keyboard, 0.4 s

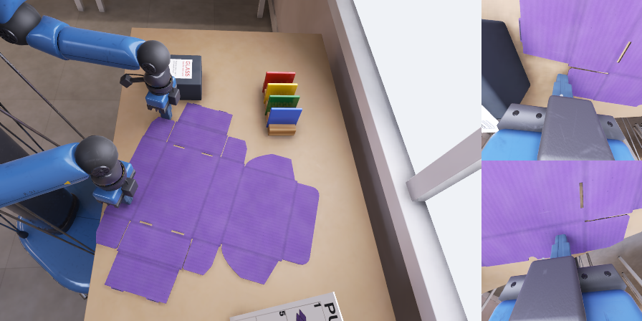R -229 755 283, 0 100 -1, -26 -1 -97, 0. L -157 755 552, 0 100 1, -26 1 -97, 0. Base. Camera 769, 7 88 47, 100 -8 0

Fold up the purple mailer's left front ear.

L> a1 r21 s5
